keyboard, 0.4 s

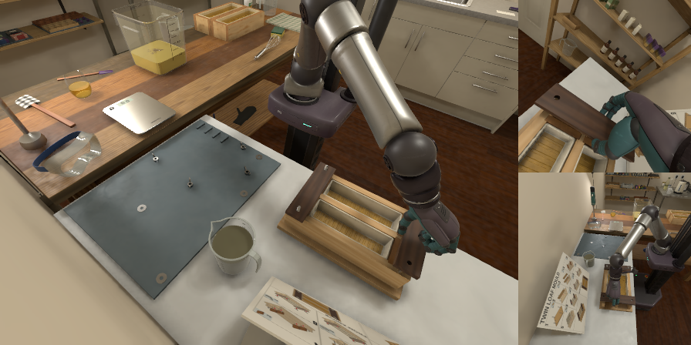R 379 495 251, 1 100 0, 83 -1 -56, 45, tips 16 16 124, 24 76 126, 6 76 125, -10 43 56, -22 42 51. Base. Camera 625, 4 76 65, 100 -5 0

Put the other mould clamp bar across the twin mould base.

> f7 s1 x15
